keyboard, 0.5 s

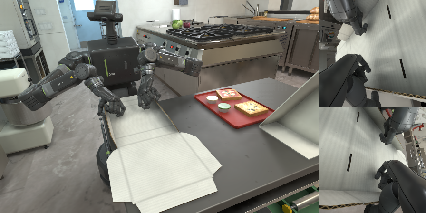R -235 426 747, -7 93 -37, 99 2 -13, 28, tips 14 17 106, 16 77 108, 6 44 75, -10 40 66, -21 39 60. L -51 409 812, 47 87 -16, 61 -19 77, 29, tips 13 -17 107, 16 -78 108, 6 -44 74, -10 -40 66, -21 -39 59. Base. Camera 1279, -3 46 89, 100 6 0

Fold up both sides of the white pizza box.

R> thumb 1 0 0 L> a9 r4 s6 k5 q7 j12 x2 thumb 0 4 1 index 0 -2 0 middle 0 0 2 ring 0 1 1 little 0 0 1
